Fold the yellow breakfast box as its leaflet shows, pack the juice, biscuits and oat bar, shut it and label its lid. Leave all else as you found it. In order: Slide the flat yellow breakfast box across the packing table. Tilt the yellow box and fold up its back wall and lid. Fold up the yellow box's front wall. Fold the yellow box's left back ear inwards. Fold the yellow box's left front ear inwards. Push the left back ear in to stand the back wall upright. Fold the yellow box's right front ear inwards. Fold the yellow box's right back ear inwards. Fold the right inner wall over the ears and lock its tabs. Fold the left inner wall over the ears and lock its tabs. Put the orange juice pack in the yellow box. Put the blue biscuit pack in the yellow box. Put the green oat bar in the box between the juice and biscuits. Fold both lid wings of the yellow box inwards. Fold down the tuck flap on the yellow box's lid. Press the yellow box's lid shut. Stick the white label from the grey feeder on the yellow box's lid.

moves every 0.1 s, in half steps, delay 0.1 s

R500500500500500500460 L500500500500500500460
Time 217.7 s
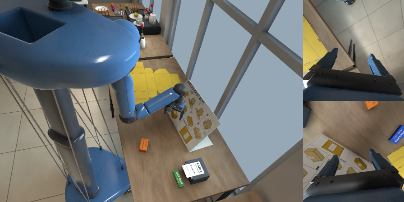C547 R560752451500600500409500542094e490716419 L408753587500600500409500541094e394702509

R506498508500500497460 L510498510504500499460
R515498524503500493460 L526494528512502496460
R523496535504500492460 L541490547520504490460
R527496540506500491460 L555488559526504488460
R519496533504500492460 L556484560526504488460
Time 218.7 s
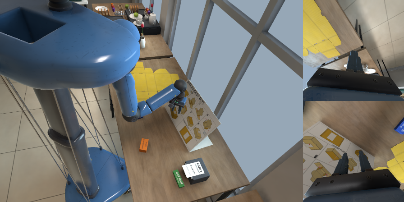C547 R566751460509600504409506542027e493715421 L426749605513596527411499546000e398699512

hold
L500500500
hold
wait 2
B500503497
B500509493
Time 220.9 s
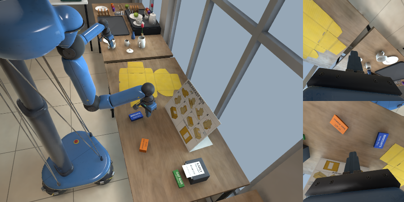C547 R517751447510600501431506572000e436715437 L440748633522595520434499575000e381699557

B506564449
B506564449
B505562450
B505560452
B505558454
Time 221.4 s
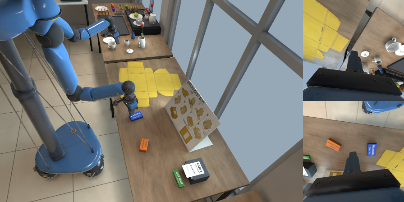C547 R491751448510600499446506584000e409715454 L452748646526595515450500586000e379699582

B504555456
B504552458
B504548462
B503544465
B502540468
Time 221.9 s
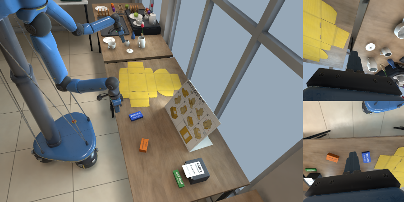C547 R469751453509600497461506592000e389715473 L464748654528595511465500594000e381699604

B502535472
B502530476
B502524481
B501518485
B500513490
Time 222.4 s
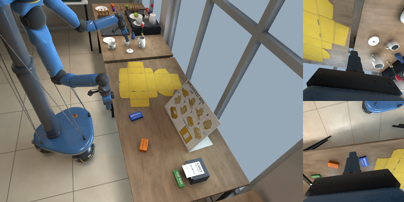C547 R456751458509600496471506595000e379715486 L471748659529595508475500597000e384699617

B500507494
hold
hold
hold
hold
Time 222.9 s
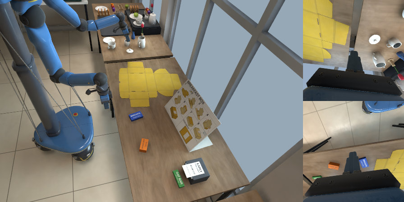C547 R453751458509600496473506596000e377715488 L473748659529595507477500597000e385699619

hold
hold
R498500501 L498502501
R500510500e500510500 L500510500e500510500
R499524498e500524500 L499522498e500524500
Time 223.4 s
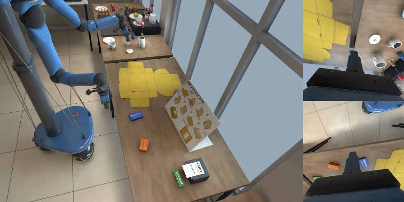C547 R453751458509600496473506596000e377716488 L473749659529595507477500597000e384700619

R499534498e500536500 L500532497e500536500
R500544500e500540500 L502542499e500540500
R501550502e498540501 L501550502e500540500
R500546500e498540501 L500548503e500540500
R500540500e500540500 L498542501e500540500
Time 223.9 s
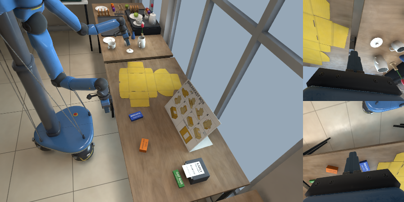C547 R453762458509600496473506596000e376725488 L473759659529595507477500597000e384708619

R500538500e500540500 L499538498e500540500
R500536500e500540500 L499534498e500540500
R500536500e500540500 L500536500e500540500
R500538500e500540500 L500538500e500540500
R500538500e500540500 L500538500e500540500
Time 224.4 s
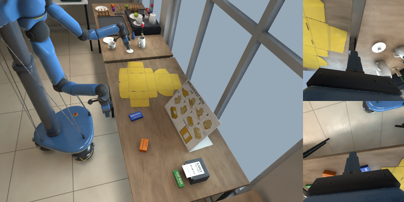C547 R453773458509600496473506596000e376736488 L473770659529595507477500597000e384719619

R500540500e500540500 L500540500e500540500
R499540498e500540500 L500540500e500540500
R499540498e500540500 L500540500e500540500
R500540500e500540500 L500538500e500540500
R500536500e500540500 L500534500e500540500
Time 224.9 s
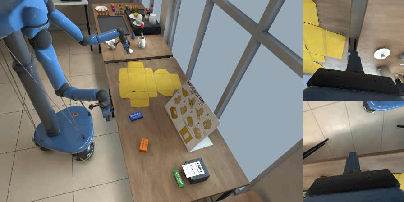C547 R453786458509600496473506596000e376749488 L473783659529595507477500597000e384733619

R500526500e503540498 L500526500e500540500
R500514500e503526498 L500516500e500526500
hold
hold
hold
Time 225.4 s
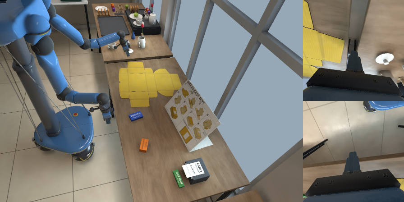C547 R454790458509600496473506596000e377755488 L473788659529595507477500597000e385738619

hold
hold
R527496517500498493500 L530500490501502492500
R557490535500498483500 L565500477504506482500
R579488554502498476500 L593498465507508473500
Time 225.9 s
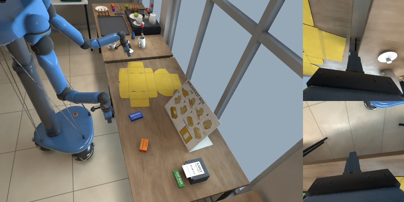C547 R458790461513599496472507596000e377755488 L478788657534594508478500598000e385738619

R591486570504498472500 L609496453508508467500
R591486585506500471500 L615490444509508464500
R585490594510502473500 L609486438506508464500
R581494597513502473500 L593482440503506466500
R579496596513504473500 L573482447503506470500
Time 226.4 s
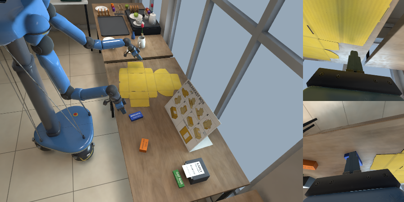C547 R482787482537593501475509596000e383754490 L507786643561579509485500599000e394733614

R583498593512504476500 L547486463503504480500
R589498591510502476500 L528490477501502487500
R592496586508502477500 L512496489
R593494583508504477500
R592490586508506477500
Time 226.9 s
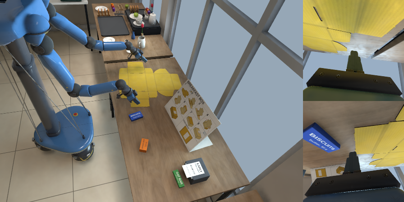C547 R506786507557582508479505598000e393752494 L516783635571570509487500599000e398730611

R588488584509506479500
R578488577509506481500
R563490566508508484500
R540494545506506491500
R520496525504504495500
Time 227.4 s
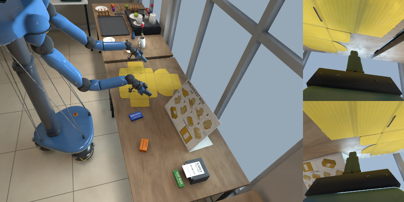C547 R528784528570571509486501599000e408745502 L516783635571570509487500599000e398730611

R507498510
R501498502
hold
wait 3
R500500497
hold
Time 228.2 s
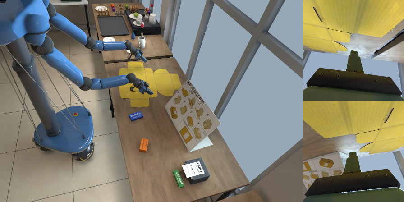C547 R529783530571569509488500599000e410743504 L516783635571570509487500599000e398730611

hold
hold
R503528498501500504500 L500526497500500497500
R509554496499500508500 L504554495501500494500
R510556497499500508500 L504558495
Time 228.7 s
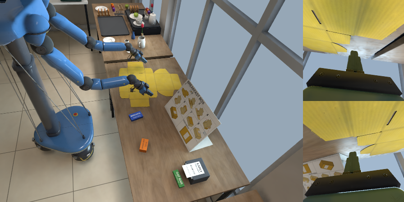C547 R530789529569572509488500599000e413742504 L516789635573568509488500599000e399729611

R508548497499500508500 L503546498500500497500
R502536499 L500534497
R496522498 L497522500
R484510499 L490510500
R473508497 L482506499
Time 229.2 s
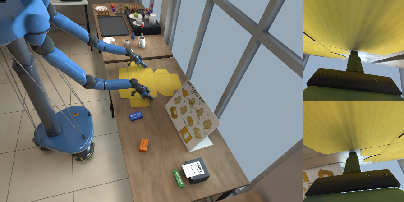C547 R531797529567574508488500599000e416740505 L517797634574567509488500599000e403725612

R465508496500498503500 L466506497500498503500
R459508495499496506500 L452508495499498506500
R452508495 L439508495500496507500
R448508496500496507500 L432508495499496508500
R443508497499494508500 L425508492497494510500
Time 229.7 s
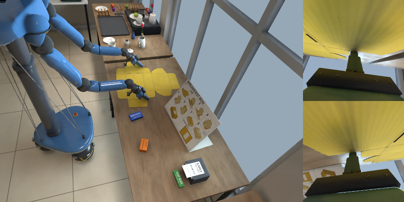C547 R522797528566574510486500599000e407745503 L506797633572568511485500599000e390737609

R440508496497494507500 L420510492498494511500
R438508496499494506500 L414512491498494511500
R433508497499494508500 L410512491498494511500
R430508496499494508500 L407512491498494511500
R430508496497492507500 L407512491498494511500
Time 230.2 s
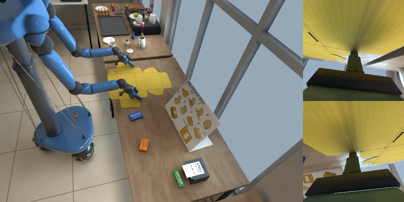C547 R506798527562577513480500598000e394751499 L485797631567573513480501598000e370749604

R433508497497492507500 L409512490497494512500
R436508497499494508500 L414512491497492512500
R440508496499494508500 L421512490498494511500
R446508497 L430512492498496511500
R454508499497496507500 L439512495497496510500
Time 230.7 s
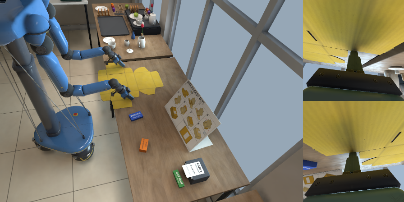C547 R490798526559579516474500597000e380755496 L463797629561578515475500597000e352754600

R463508500497496507500 L449512495499496508500
R477508499 L468512496
hold
hold
R496508501
R494502502500498503540 L496500501498498504500
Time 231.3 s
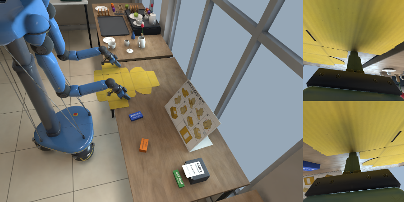C547 R484798526558580516473500596000e374755494 L455798629558580516473500596000e344755598

R491478511499494506540 L504472502492500503500
R485452523499490506540 L514438505482500503500
R461458545496478508540 L521426505460500499500
R431482568494466512540 L524434500440502496500
R420494570491464511540 L524440505433502497500
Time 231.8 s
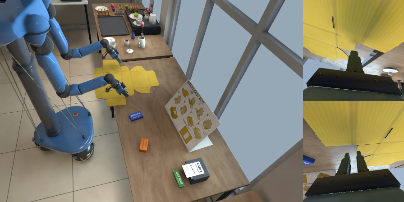C547 R478791533551584520461502592029e374755495 L458786630557582499472520594000e350754601

R419496569491464511540 L520442508432502498500
R418496567492464513540 L520444508432502498500
R418496567492462513529 L522444506433502497500
R419496566492462513500 L521444505434502498500
R421498565492464513500 L519444506434502498500
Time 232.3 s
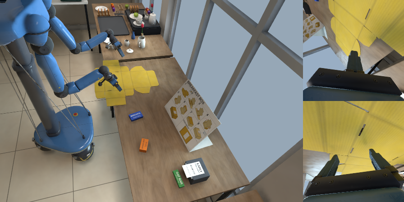C547 R454790553531591528429502571094e371755495 L465769632558560445475577558000e367747618

R431508555493470510500 L520444508433502497500
R449518542496476508500 L520444508433502497500
R467516526497484507500 L519448506439500497500
R484506512 L518454504446500497500
R494502505 L511468502463500497500
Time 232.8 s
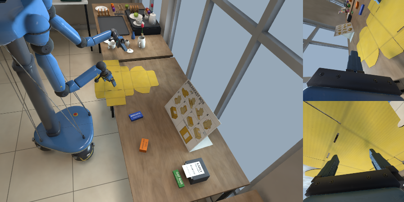C547 R442793563519594528417500556094e371755496 L470754634557517420477597504000e376740629

L506484501482500499500
hold
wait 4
L499500498
hold
hold
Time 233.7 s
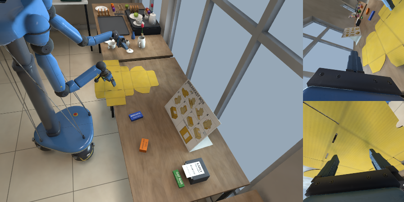C547 R442793564519594529417500556094e371755496 L471752634558510419477597496000e376739630

hold
R495508514500504500500
R490516527500508500500
R488518531500508500500
R490518527500508500500
R493518515
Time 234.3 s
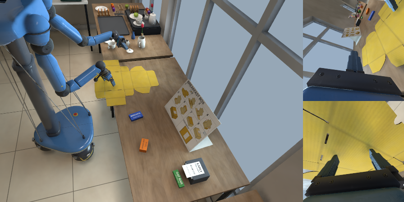C547 R440796568520594528420500560094e372755497 L471752634558510419477597496000e376739630

R498516504
R501512492500498500500
R504512482500496500500
R507512473498494501500
R509512469498492501500
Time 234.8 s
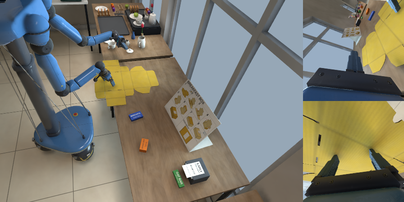C547 R439798569521594528420500560093e371755497 L470752634558510419477597496000e376739630

R509512469498492501500
R506512471498494501500
R503512480
hold
hold
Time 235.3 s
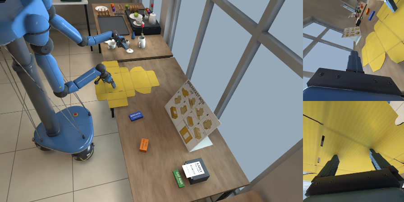C547 R441798564520593530417500556093e370755495 L471752634558510419477597496000e376739630

R503512493503500483500 L503500500
R503512493509500464500 L506500501500502500500
R503512493511500455500
R503512493512500452500 L506500501
R504514492510500453500 L508502504
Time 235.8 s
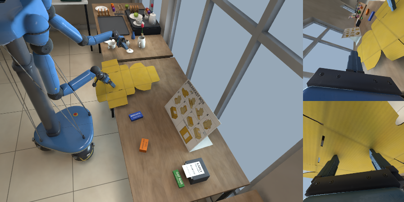C547 R441797564541584536419515557094e361755487 L471752634557510418478597496000e377738630

R505514494510500453500 L509502506500502500500
R507514493510502456500
R507514493509502459500 L508504501500502503500
R511516492507502465500 L508504501
R515516489503504473500 L508502501
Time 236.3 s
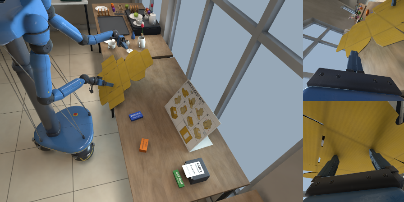C547 R440796563573552544433542561094e352752473 L471752635556510418477597496000e379737632

R514516492501502477500 L508502501
R512514499503498480500 L509504499500502500500
R511514502501498487500 L513504481500508500500
L516502461500514500500
L521502440500520500500
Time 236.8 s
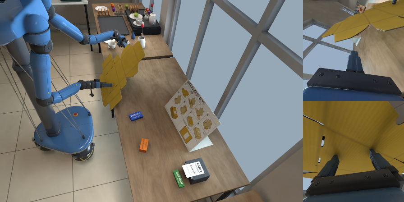C547 R439796562582533547442551564094e353752470 L472752633553510416477597497000e381736632

L524502428501526502500
L520500429501526502500
R514514502497500502500 L514498438500522500500
R516516501493500507500 L497490455498516501500
R517518503492500516500 L484482472498508501500
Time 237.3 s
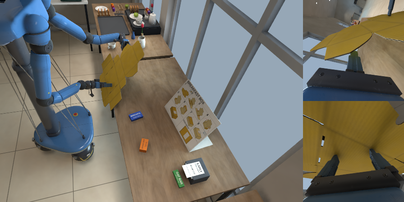C547 R439796562582533547442551564094e353752470 L476751614534510406477597503000e390731628

R517518503489502523500 L491494487501504502500
R517518503488500528500 L509508499
R518520501488500538500 L519518506501500502500
R517520503485500548500 L521528505503500500500
R517522503484500553500 L518536504503500500500
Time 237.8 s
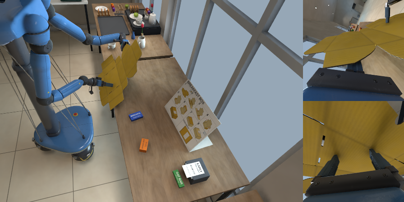C547 R440797562572555543432542560094e352752473 L474750611530511405477597504000e389732627

R515524504485500561500 L510540503504500502500
R512524503484498563500 L502546499504500502500
R508524504485498565500 L496552498504500502500
R506522501493498552500 L488546497504500502500
R503518500513500518500 L474524492507500503500
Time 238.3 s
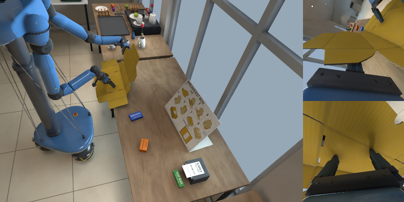C547 R441798563532590531418510556094e365756491 L475761611529514405476597507000e393728629

R503514500530504490500 L458506486510502503500
R504514502540514476500 L449502480510506503500
R508514504539524472500 L449510480511508505500
R512516506531536475500 L454522481514508505500
R517516507525544480500 L461534481518510504500
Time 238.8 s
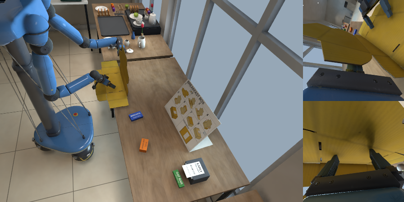C547 R442797563542576549423501563094e356755484 L464765607526523406474595516000e381739622

R519518509517544483500 L472546478525516507500
R520518510511544487500 L480554475527520507500
R516518505504538492500 L487556475528520504500
R513518501502530496500 L490556475525518504500
R506518495500516500500 L494548478522512504500
